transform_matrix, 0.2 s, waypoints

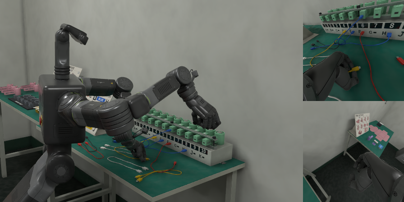R 472 -430 323, 14 25 -96, 65 -75 -10, 11, tips 17 29 107, 17 66 108, 6 43 74, -10 40 65, -21 39 60. L 409 83 -4, 37 -17 -91, -43 -90 0, 4, tips 18 -33 106, 18 -60 107, 7 -44 75, -10 -40 66, -22 -39 59. Base. Camera -180 -1666 776, 32 91 -25, 94 -33 1
right matrix: 0.745 0.651 0.144 0.472 0.609 -0.752 0.253 -0.430 0.273 -0.101 -0.957 0.323; gripper: 0.011; thumb: 0.017 0.029 0.107; index: 0.017 0.066 0.108; middle: 0.006 0.043 0.074; ring: -0.010 0.040 0.065; little: -0.021 0.039 0.060
left matrix: 0.821 -0.432 0.373 0.409 -0.396 -0.902 -0.174 0.083 0.411 -0.004 -0.912 -0.004; gripper: 0.004; thumb: 0.018 -0.033 0.106; index: 0.018 -0.060 0.107; middle: 0.007 -0.044 0.075; ring: -0.010 -0.040 0.066; little: -0.022 -0.039 0.059
base: 0.000 0.000 0.000

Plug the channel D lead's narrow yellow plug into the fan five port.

right matrix: 0.752 0.644 0.144 0.473 0.602 -0.758 0.251 -0.430 0.271 -0.103 -0.957 0.323; thumb: 0.017 0.029 0.106; index: 0.017 0.065 0.108; middle: 0.006 0.044 0.074
left matrix: 0.823 -0.432 0.368 0.408 -0.395 -0.902 -0.175 0.083 0.408 -0.002 -0.913 -0.008; gripper: 0.000; thumb: 0.018 -0.037 0.104; index: 0.019 -0.054 0.105; middle: 0.007 -0.044 0.072; ring: -0.010 -0.040 0.063; little: -0.021 -0.039 0.057
base: -0.001 0.000 -0.001
